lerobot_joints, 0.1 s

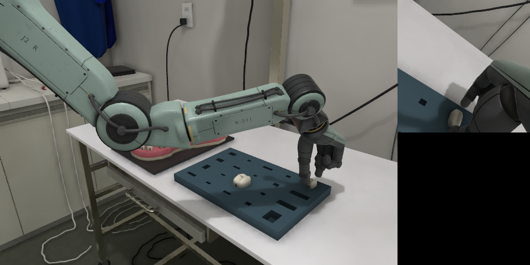R joints 28 33 68 22 -72 -37, 726 -244 816, 0 0 -100, 99 13 0, 21, tips 19 28 148, 20 84 150, 8 52 89, -13 48 79. Torso joints 619. Camera 138 -660 1209, 48 79 -38, 85 -53 -3
{"j1.pos": 28.0, "j2.pos": 33.4, "j3.pos": 68.1, "j4.pos": 21.6, "j5.pos": -71.5, "j6.pos": -36.8, "grip.pos": 19, "thumb_x.pos": 19.4, "thumb_y.pos": 27.8, "thumb_z.pos": 148.3, "index_x.pos": 19.9, "index_y.pos": 84.4, "index_z.pos": 149.8, "middle_x.pos": 8.4, "middle_y.pos": 52.4, "middle_z.pos": 89.5, "ring_x.pos": -13.2, "ring_y.pos": 48.4, "ring_z.pos": 79.5, "t1.pos": 618.8}

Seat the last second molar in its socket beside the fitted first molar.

{"j1.pos": 28.0, "j2.pos": 33.2, "j3.pos": 66.5, "j4.pos": 21.9, "j5.pos": -69.6, "j6.pos": -37.5, "grip.pos": 15, "thumb_x.pos": 19.4, "thumb_y.pos": 31.8, "thumb_z.pos": 148.3, "index_x.pos": 19.9, "index_y.pos": 80.4, "index_z.pos": 149.8, "middle_x.pos": 7.3, "middle_y.pos": 52.4, "middle_z.pos": 89.9, "ring_x.pos": -13.2, "ring_y.pos": 48.4, "ring_z.pos": 80.5, "t1.pos": 618.8}
